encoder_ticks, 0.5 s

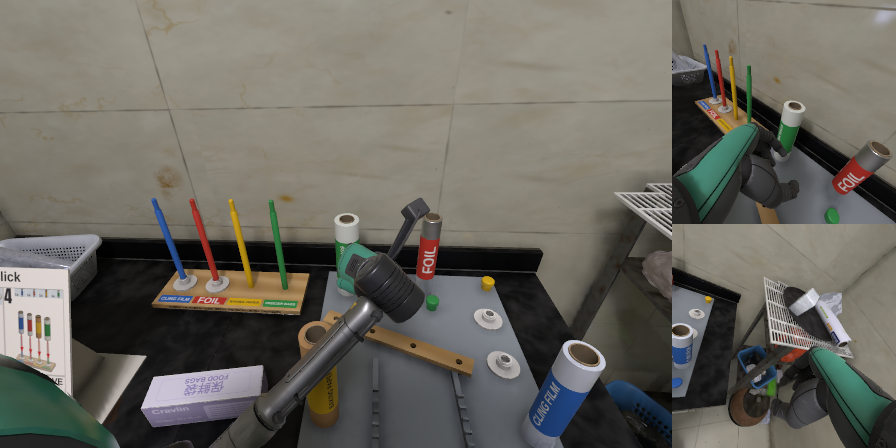R joints 29 99 -1 135 83 -78 54, 395 -301 1131, 0 0 -100, 99 -14 0, 11, tips 14 28 124, 15 65 125, 7 44 74, -10 41 66, -22 39 60. L joints 20 13 -22 116 -29 -92 110, 555 211 969, 71 -13 -69, -18 -98 0, 24, tips 15 -20 124, 15 -74 125, 7 -43 74, -10 -40 66, -21 -39 60. Torso joints 284. Base. Head 29 28. Camera 117 44 1360, 73 43 -54, 48 -88 -4
2377,3172,2035,3587,2989,1165,2663,11,14,28,124,15,65,125,7,44,74,-10,41,66,-22,39,60,2275,2197,1792,3366,1717,1000,3302,24,15,-20,124,15,-74,125,7,-43,74,-10,-40,66,-21,-39,60,284,0,0,2048,2377,2370

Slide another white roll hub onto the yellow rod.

2376,3171,2035,3586,2988,1165,2663,11,14,28,124,15,65,126,7,44,73,-10,41,65,-21,39,60,2405,2183,1630,3168,1792,1114,3377,23,15,-20,124,15,-74,125,7,-43,74,-10,-40,66,-21,-39,60,285,0,0,2048,2377,2370
